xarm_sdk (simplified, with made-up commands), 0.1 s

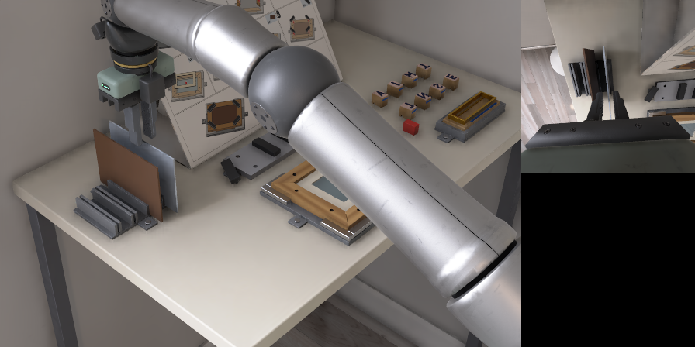R 749 -51 977, 0 0 -100, 0 -100 0, 17. Camera -93 570 1665, 55 -58 -60, -72 -69 0
arm.set_servo_cartesian([748.8, -51.4, 976.8, -180.0, -0.3, 0.2])
arm.set_gripper_position(134)

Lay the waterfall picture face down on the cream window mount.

arm.set_servo_cartesian([748.6, -51.5, 964.6, -180.0, -0.3, 0.2])
